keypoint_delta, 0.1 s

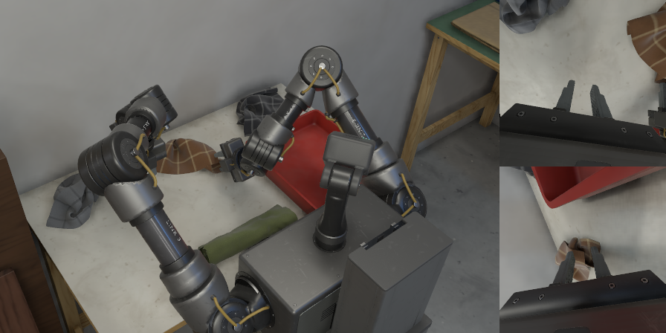R -39 1182 1256, -46 64 61, 39 77 -51, 32. L -226 1100 1088, 0 100 0, 80 0 60, 30. Base. Camera 1212, 2 69 72, 100 -3 0

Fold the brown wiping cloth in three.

R499500501498497502501504497 L500500500 B500500500
